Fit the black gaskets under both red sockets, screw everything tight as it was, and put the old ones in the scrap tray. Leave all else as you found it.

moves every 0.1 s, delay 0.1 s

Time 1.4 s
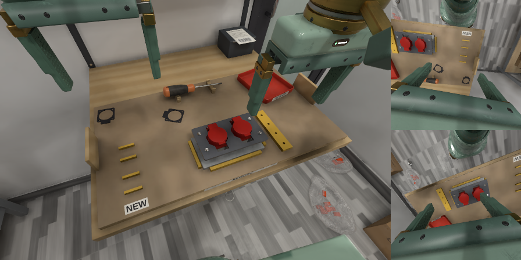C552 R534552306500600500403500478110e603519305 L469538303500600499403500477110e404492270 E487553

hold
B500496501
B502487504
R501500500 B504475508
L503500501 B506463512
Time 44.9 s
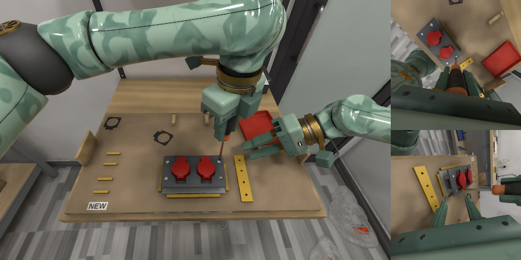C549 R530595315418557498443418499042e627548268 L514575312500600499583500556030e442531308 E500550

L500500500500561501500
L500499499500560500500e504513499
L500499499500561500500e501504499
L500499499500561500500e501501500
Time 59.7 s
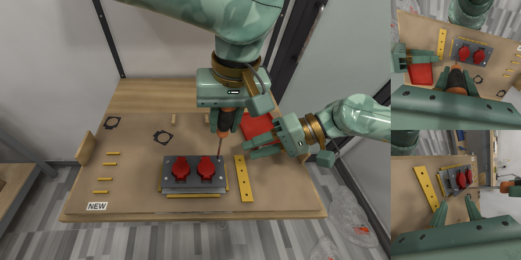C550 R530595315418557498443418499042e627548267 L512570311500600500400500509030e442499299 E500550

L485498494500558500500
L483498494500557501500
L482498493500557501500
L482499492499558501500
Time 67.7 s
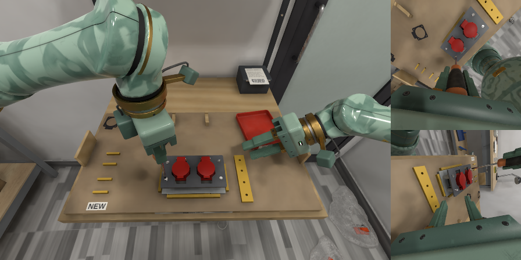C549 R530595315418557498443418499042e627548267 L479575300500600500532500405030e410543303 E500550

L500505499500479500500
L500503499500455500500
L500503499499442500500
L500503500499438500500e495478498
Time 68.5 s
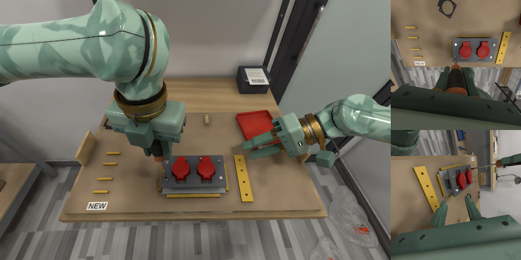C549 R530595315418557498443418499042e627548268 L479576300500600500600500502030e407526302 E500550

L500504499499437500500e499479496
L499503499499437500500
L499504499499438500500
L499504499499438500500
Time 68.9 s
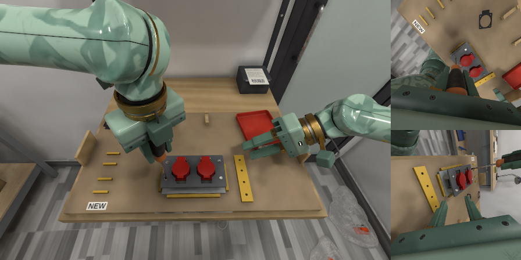C549 R530595315418557498443418499042e627548267 L479576300500600500569499572030e406519300 E500550

L500504499499437500500
L500504499499437500500
L500504499499437500500
L499504499499437500500
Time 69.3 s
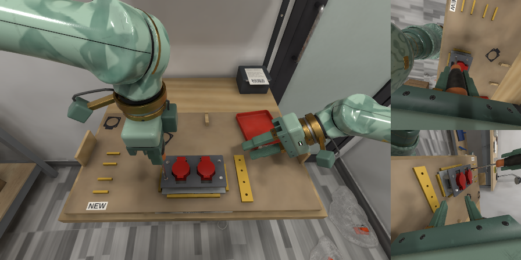C549 R530595315418557498443418499042e627548267 L479576300500600501477499597030e408505296 E500550

L499504499499437499500
L499504499499438499500
L500503499499437500500
L500503499499437500500
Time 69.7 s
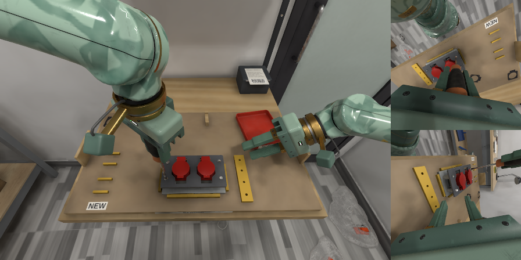C549 R530595315418557498443418499042e627548267 L479576300500600501410500543030e412494291 E500550

L500503499499437500500
L499503499499441499500
L499503499499462499500
L500503499499485500500
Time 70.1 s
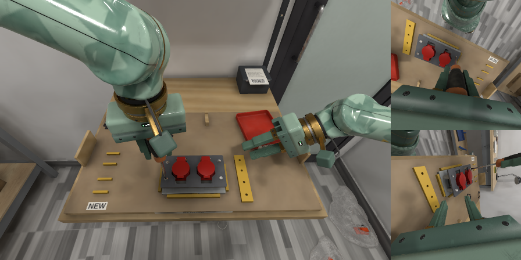C549 R530595315418557498443418499042e627548267 L479576300500600501405500468030e417486287 E500550

L500503499499496500500
hold
hold
L500499499499503500500
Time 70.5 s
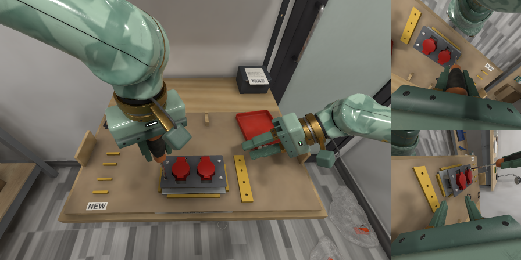C549 R530595315418557498443418499042e627548267 L479576300499600501410500457030e418484286 E500550

L500495499499509500500
L500494499499524500500
L500496499500539500500
L500499500500551500500
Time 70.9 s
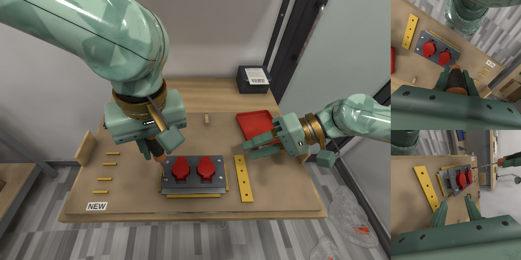C549 R530595315418557498443418499042e627548267 L479575299500600500404500473030e416486286 E500550

L500500501500558500500
L500500500499560500500
L500500499500561500500
L500500499500560500500
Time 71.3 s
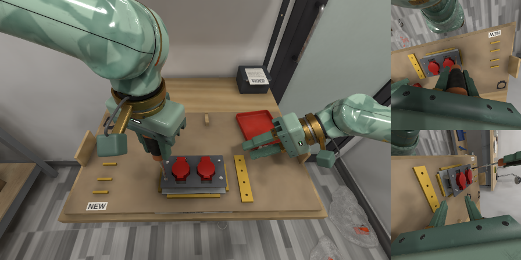C550 R530595315418557498443418499042e627548267 L479574300500600500414500551030e410497292 E500550

L500500499500561500500
L500499500500561501500
L500499500500561501500
L500500499500560500500e496528509
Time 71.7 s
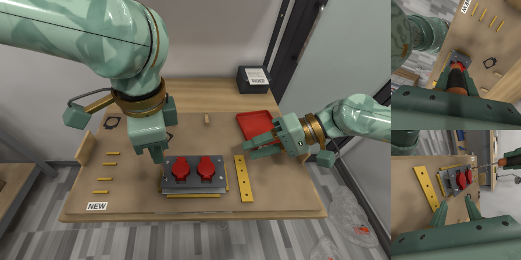C549 R530595315418557498443418499042e627548267 L479574300500600500486500599030e407507296 E500550

L500500499500561500500
L499500499500561500500
L500500499500561500500
L500500500500561500500
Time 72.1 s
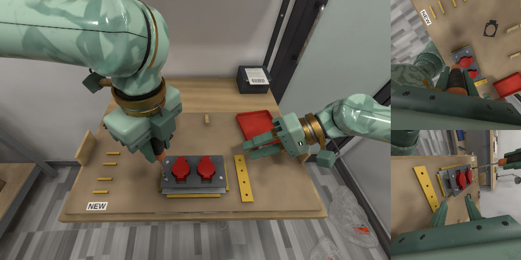C549 R530595315418557498443418499042e627548267 L479574299500600499576500565030e406521300 E500550

L500500500500561501500e503526506
L500500499500561501500
L500500499500561500500
L500499499500561500500e505526503
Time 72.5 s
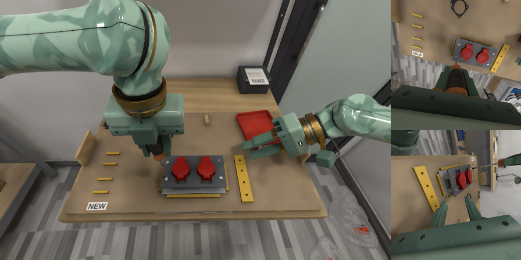C549 R530595315418557498443418499042e627548267 L479574300500600499598500482030e407532303 E500550

L500500499500561500500
L500501500500560500500
L500503500499557501500
L500505499500537501500
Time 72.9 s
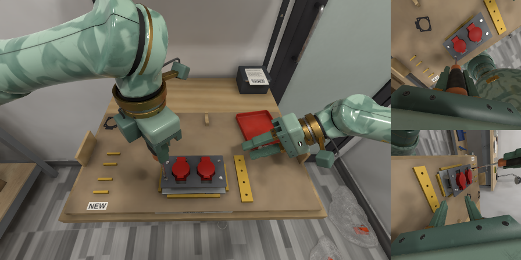C549 R530595315418557498443418499042e627548267 L479575300500600500557500418030e409540303 E500550

L500506499500510500500
L500504499500478500500
L500503499500455500500
L500503499499442500500
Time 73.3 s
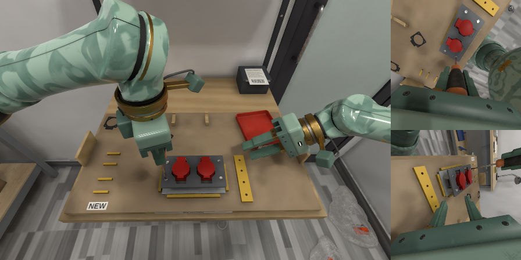C549 R530595315418557498443418499042e627548268 L479576300500600500540501408030e410543304 E500550

L500503499499438500500e495480499
L500503499499438500500
L499503499500438500500
L499503499500437500500
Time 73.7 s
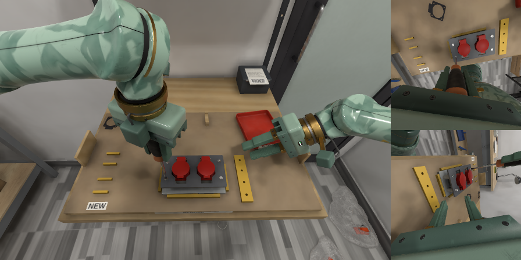C549 R530595315418557498443418499042e627548267 L479576300500600500595500469030e408533303 E500550

L500503499499437500500
L500503500499437500500e499478496
L500503499499438500500
L500503499499438500500
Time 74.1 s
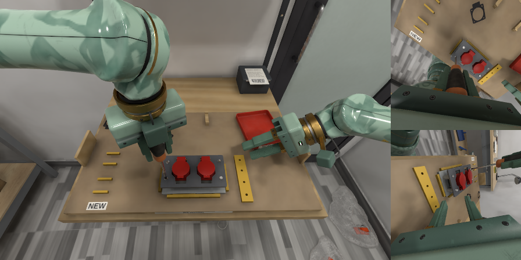C549 R530595315418557498443418499042e627548267 L479576300500600500577500564030e406520300 E500550

L500503499499437500500
L499503499499437500500
L499503499499437500500
L499503499499438500500
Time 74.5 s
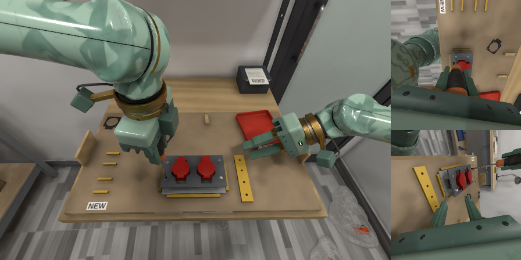C549 R530595315418557498443418499042e627548267 L479576300501600500499500600030e407509297 E500550

L500504499499437500500
L500503499499437500500
L500503499499437500500
L499503499499437500500e510478491
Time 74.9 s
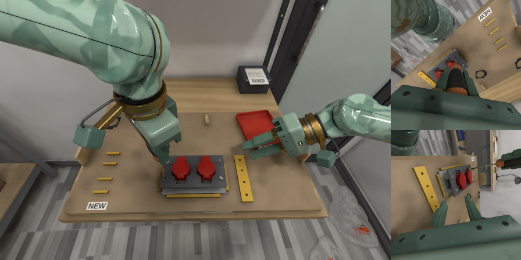C549 R530595315418557498443418499042e627548267 L479576300500600501421500562030e411497293 E500550

L499503499499437499500
L499503499499438499500
L500503499499442500500
L500503499499462500500
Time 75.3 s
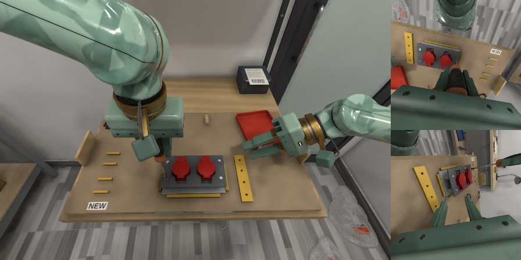C549 R530595315418557498443418499042e627548268 L479576300500600501401500488030e414490289 E500550

hold
hold
hold
L500499499499502500500
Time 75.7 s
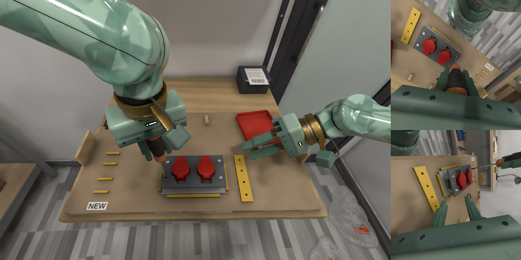C549 R530595315418557498443418499042e627548267 L479576300500600501410500457030e417486287 E500550

L500494499500509500500
L500494499499524500500
L500497499499539500500
L500499500500551500500
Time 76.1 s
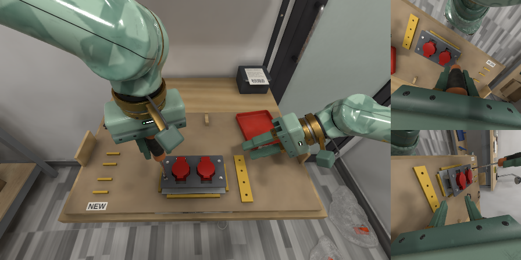C549 R530595315418557498443418499042e627548267 L479575300500600500404500473030e415488287 E500550

L500499500500557500500
L500500500500560500500
L500500500500561500500
L500500499500561500500
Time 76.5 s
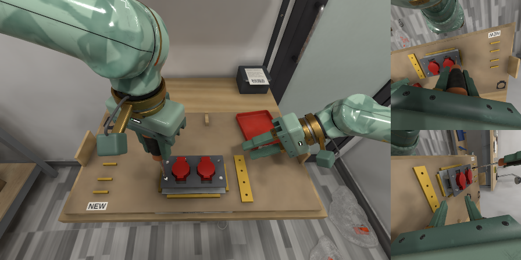C549 R530595315418557498443418499042e627548267 L479574300500600500414500551030e410498293 E500550

L500500499500561500500
L500500499500561500500
L500500500500560501500
L500500500500561501500
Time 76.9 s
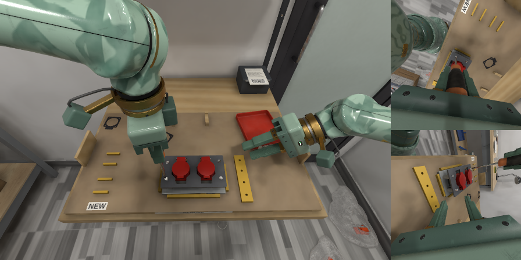C549 R530595315418557498443418499042e627548267 L479574300501600500497500600030e406512298 E500550

L500500499500561500500
L500499499500560500500
L500499499500561500500e501528507
L500500499500561500500
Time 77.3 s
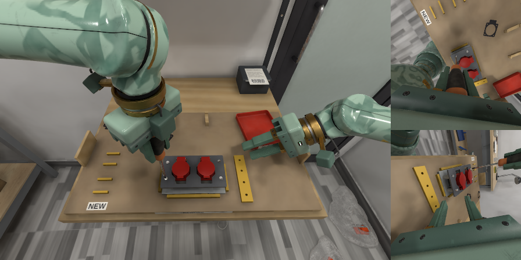C549 R530595315418557498443418499042e627548267 L479574300500600499576500565030e406522301 E500550

L500500499500560500500
L500500500500561500500
L500500499500561501500e506524504
L500500499500561501500
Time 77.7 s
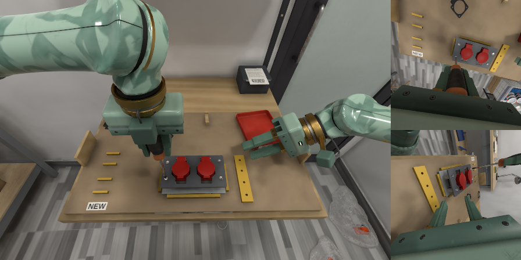C549 R530595315418557498443418499042e627548267 L479574300500600499598500481030e408533303 E500550

L500500499500560500500
L500501500499561500500e503515502
L500502500499557500500e502510501
L500505499500536500500
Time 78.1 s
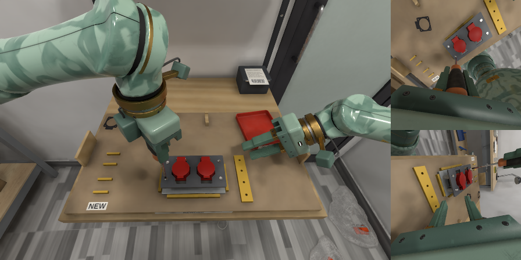C549 R530595315418557498443418499042e627548267 L479574300499600499557500418030e409539303 E500550

L500506499501509500500
L500504499500478500500
L500503499499455500500
L500503499499443500500
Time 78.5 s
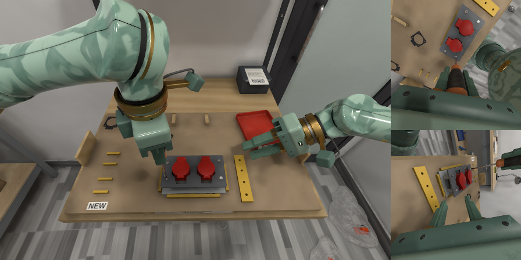C549 R530595315418557498443418499042e627548268 L479576300500600500548500412030e409537303 E500550

L500503499500439500500
L500503499500438500500e495478497
L499503499499437500500
L499503500499437500500
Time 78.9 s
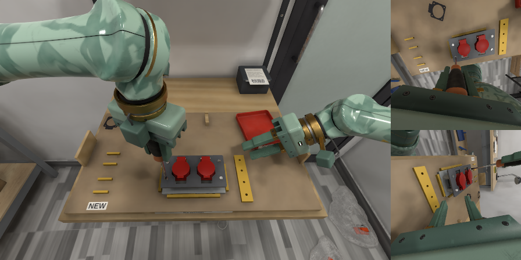C549 R530595315418557498443418499042e627548268 L479576300500600500598500480029e407527302 E500550

L500503499499437500500
L500503499499437500500
L500503499499438500500
L500503499499437500500e501484496
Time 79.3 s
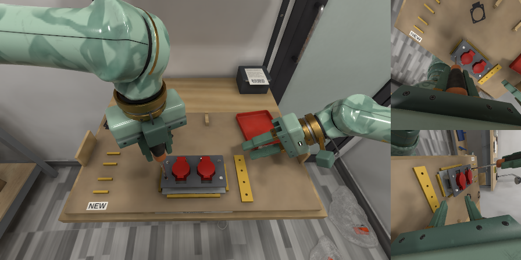C549 R530595315418557498443418499042e627548268 L479576300501600500584499555029e406519300 E500550

L500503499499438500500
L500503499499437500500
L499503499499437499500
L499503499500437500500
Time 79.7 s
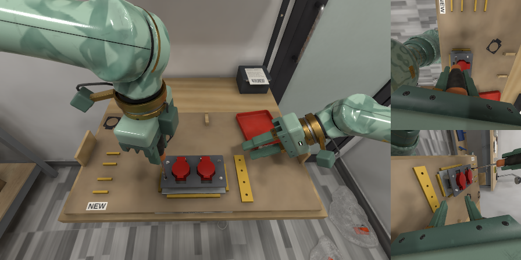C549 R530595315418557498443418499042e627548267 L479576300501600500510500600029e407510297 E500550

L500503499499438500500
L500503499499438500500
L499503499499437500500
L499503499499437499500
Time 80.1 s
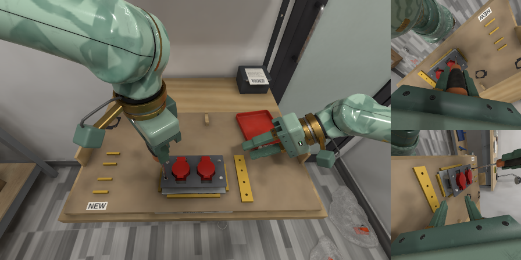C549 R530595315418557498443418499042e627548267 L479576300500600501429500570029e410499293 E500550

L499503499499437499500
L500503499499438500500
L500503499499441500500
L500503499500462500500
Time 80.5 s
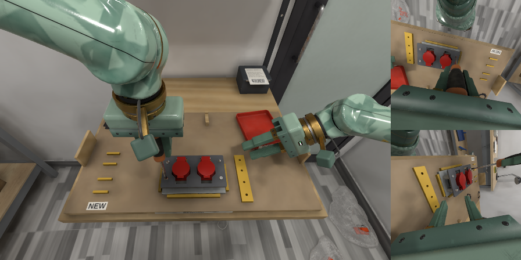C549 R530595315418557498443418499042e627548267 L479576300500600501401500488029e415488288 E500550

L500503499500484499500
hold
hold
L500498500499503500500
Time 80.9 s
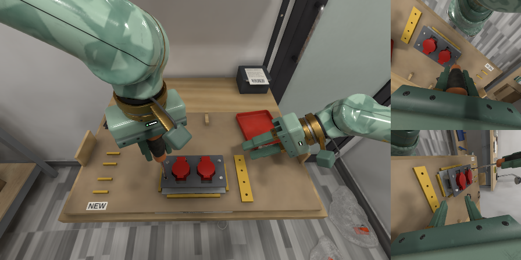C549 R530595315418557498443418499042e627548267 L479576300500600501410500456029e419483285 E500550

L500494499499510500500
L500494499499524500500
L500497499500539500500
L500499500500551500500
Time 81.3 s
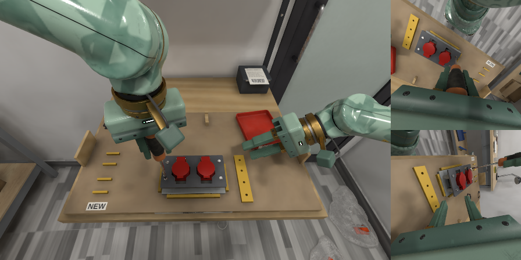C549 R530595315418557498443418499042e627548267 L479574300500600500404500473029e416485286 E500550

L500500500500558500500
L500500500500560500500
L500500500500560500500
L500499500500561500500
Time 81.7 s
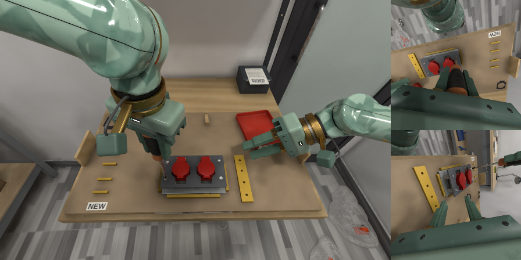C549 R530595315418557498443418499042e627548267 L479574300500600500414500551029e410496291 E500550

L500500499500561501500
L500500499500561501500
L500500499500561500500
L500500499500561500500
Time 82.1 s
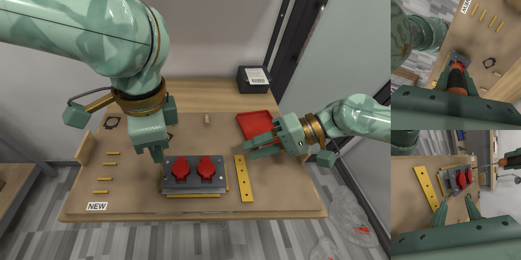C549 R530595315418557498443418499042e627548267 L479574300500600500485500599029e407507296 E500550

L499500499500561500500
L500499499500561501500e498527508
L500499499500561501500
L500500500500561500500
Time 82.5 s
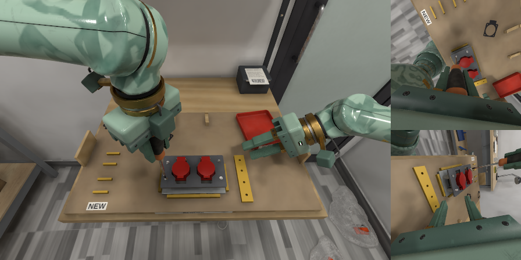C550 R530595315418557498443418499042e627548267 L479574300500600499568500573029e406518300 E500550

L500501500500561500500
L500500500500560500500
L500499499500561501500e504525505
L500499499500561501500
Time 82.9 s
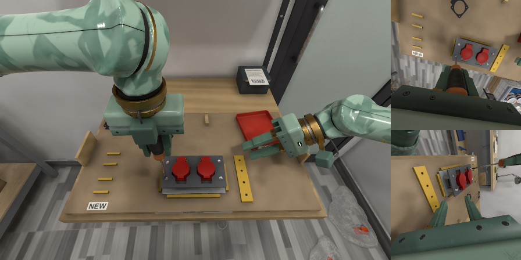C549 R530595315418557498443418499042e627548267 L479574300500600499598500482029e407531303 E500550

L500500499500561500500
L500501500499561500500
L500503499499557500500e503512501
L500505499500536500500
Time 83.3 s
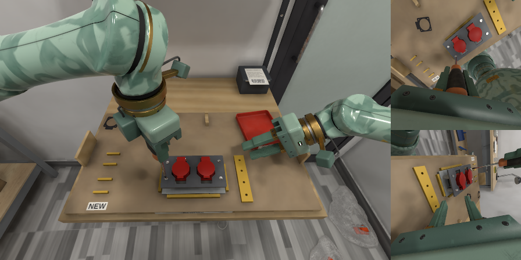C549 R530595315418557498443418499042e627548267 L479574300499600499557500418029e409539303 E500550

L500506499501510500500
L500504499500479500500
L500504499499455500500
L500503499499442500500
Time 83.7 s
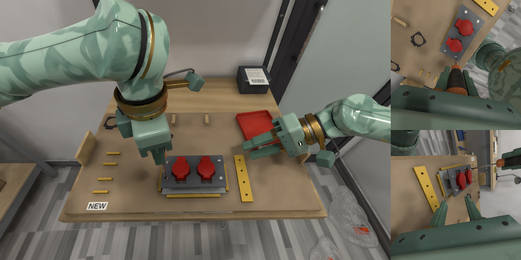C549 R530595315418557498443418499042e627548267 L479576300500600500539501408029e409539303 E500550

L500503499500439500500
L500503499499438500500
L500503499499438500500
L500503499499438500500
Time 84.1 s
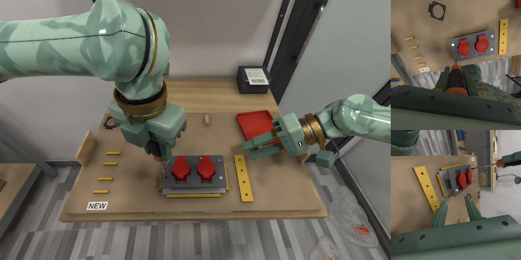C549 R530595315418557498443418499042e627548268 L479576300500600500595500469029e407528302 E500550

L500503499499438500500e500480496
L499503499499437500500
L499503499499438500500
L499503499499438500500e502482495
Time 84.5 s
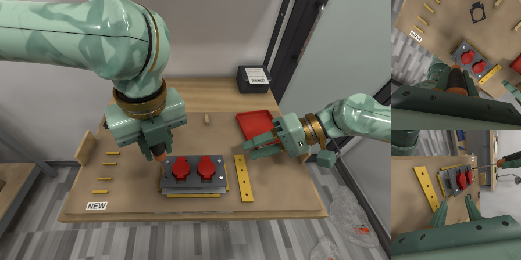C549 R530594315418557498443418499042e627548267 L479575300500600500584500555029e406517300 E500550

L500503499499438500500
L500503499499437500500
L500503499499437500500
L500503499499438500500
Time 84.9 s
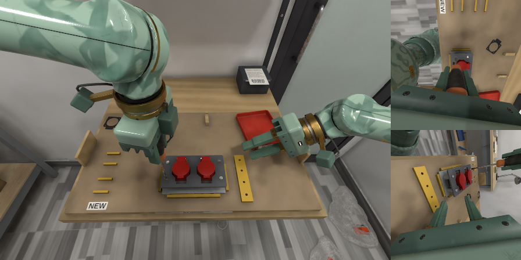C549 R530595315418557498443418499042e627548268 L479576300501600500509500600029e407509297 E500550

L500503499499438500500
L500503499500438499500
L500503499500437499500
L500503499499437499500
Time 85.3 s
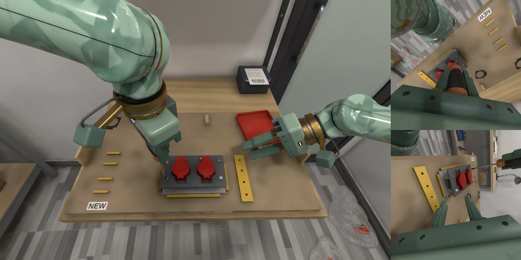C549 R530595315418557498443418499042e627548268 L479576300500600501421500562029e412495292 E500550

L500503499499437499500
L500503499499438500500
L500503499500442500500e515481489
L500503499500462500500
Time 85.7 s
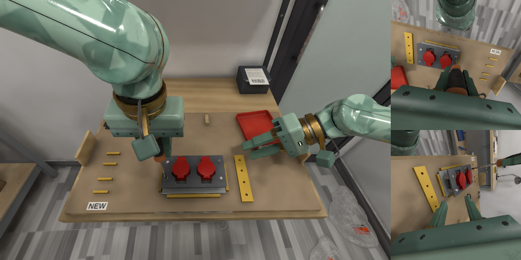C549 R530595315418557498443418499042e627548267 L479576300500600501401500488029e416487287 E500550

L499503499500484499500
hold
hold
L500498500499503500500
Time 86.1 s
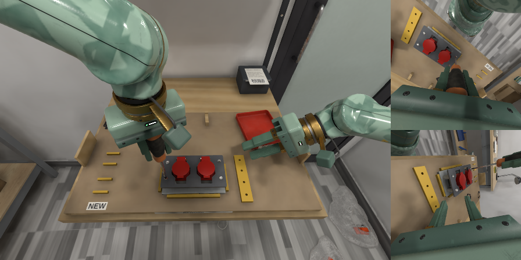C549 R530595315418557498443418499042e627548267 L479576300500600501410500456029e418484285 E500550

L500494500499510500500
L500494500499525500500
L500497499500540500500
L500499499500551500500
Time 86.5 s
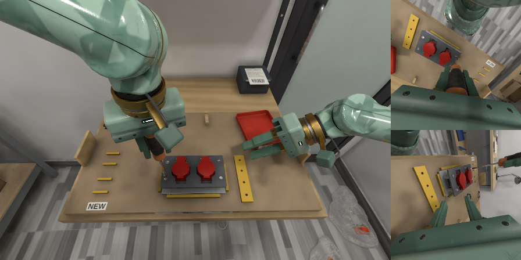C549 R530595315418557498443418499042e627548267 L479574300500600500404500473029e416486286 E500550

L500499500500557500500
L500500500500560500500
L500500499500561500500
L500500499500561501500
